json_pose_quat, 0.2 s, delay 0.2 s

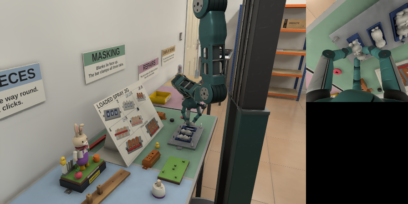R 105 -180 55, 0 0 -100, 98 21 0, 28, tips 0 -22 152, 20 12 152, -18 11 152. Base. Camera 226 954 601, 7 -93 -36, -100 -8 0
{"arm": {"position": [0.105, -0.180, 0.055], "rotation": [0.002, -0.630, -0.777, 0.001], "gripper": 0.028, "thumb": [0.000, -0.022, 0.152], "index": [0.020, 0.012, 0.152], "middle": [-0.018, 0.011, 0.152]}, "base": [0.000, 0.000, 0.000]}

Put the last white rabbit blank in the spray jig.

{"arm": {"position": [0.104, -0.180, 0.047], "rotation": [0.001, -0.638, -0.770, 0.001], "gripper": 0.012, "thumb": [0.001, -0.014, 0.149], "index": [0.010, 0.002, 0.147], "middle": [-0.014, 0.011, 0.150]}}
